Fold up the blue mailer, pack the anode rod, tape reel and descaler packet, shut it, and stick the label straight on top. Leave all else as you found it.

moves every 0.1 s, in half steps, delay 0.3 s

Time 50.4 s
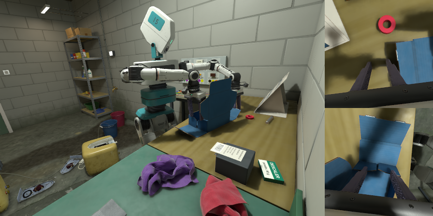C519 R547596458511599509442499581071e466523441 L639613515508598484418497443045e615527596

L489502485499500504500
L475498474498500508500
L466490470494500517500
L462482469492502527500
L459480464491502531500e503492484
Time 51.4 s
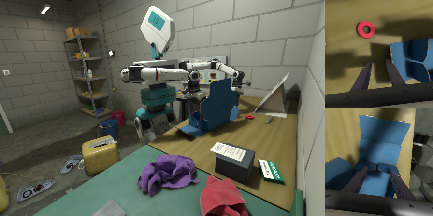C519 R547596458511599509442499581070e466523441 L627608506485596476421474445045e616526592

L465480472484500525500
L467484472485500523500
L471490475488500520500
L472492476488500518500
L474494476488500516500
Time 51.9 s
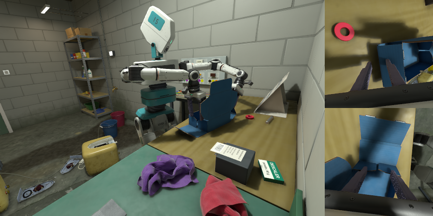C519 R547596458512599509442500581071e466523441 L616601498458583464431445452044e616527590

L474498478491500514500
L474502478494498511500
L474504476496498507500
Re502508500 L472506476497500505500e503498488
L472508476497500505500e503498488
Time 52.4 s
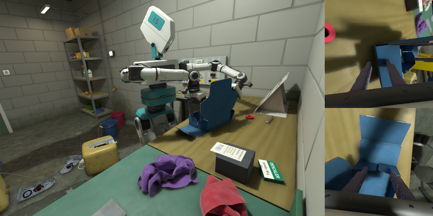C519 R547596458512599509442500581071e466523441 L608598493446571455441430460045e616529589

L476508478497500503500e502502490
L478508479500500502503e502502490
L479506481500500502500e502502492
L485508484e500500492
L492510490508500491500e500488492
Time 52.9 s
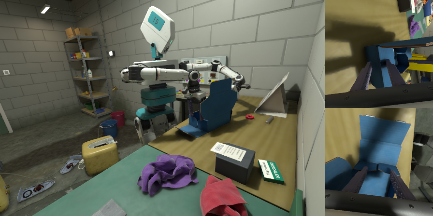C519 R547596458512599509442500581071e466523441 L600597487442566452445425463045e617530587

L497514495514500481505
L499514496517500477500
L501516496517500477500
L501516496515500479500
L502520498515500479497
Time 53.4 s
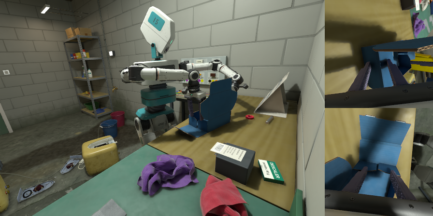C519 R547596458512599509442500581071e466523441 L596598485446571455441430459051e617528584

L502522498514500481500
L502522498514500483500
L502524498511500486500
L502524498511500488489
L504522499511500488500
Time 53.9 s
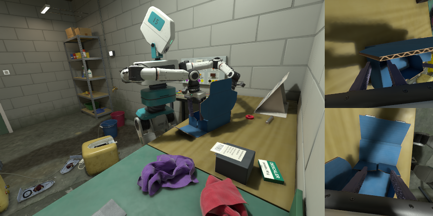C519 R547596458512599509442499581071e466523441 L596601484462586466429450451048e617523580

L504520499511500486500
L504520501512500484500
L506518501512500484486
L506516501512500484500
L502516498512500484500
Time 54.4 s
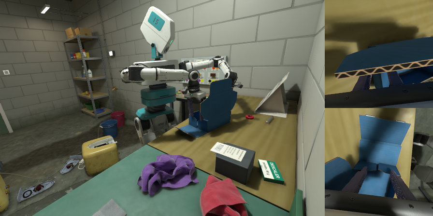C519 R547596458512599509442499581071e466523441 L596604484474593475423464447038e617520573

L504518499514500485500e498498471
L506522501514500485490e498508469
L510522502516500485490
L510522502517500487490
L509524504519500488500
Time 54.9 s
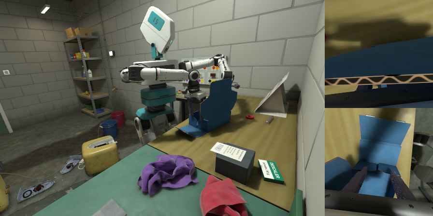C519 R547596458512599509442499581071e466523441 L597606485487598484420480444027e616517566

L511524504519500488491
L509522504512502492500
hold
L508520502
L508520502504500499494
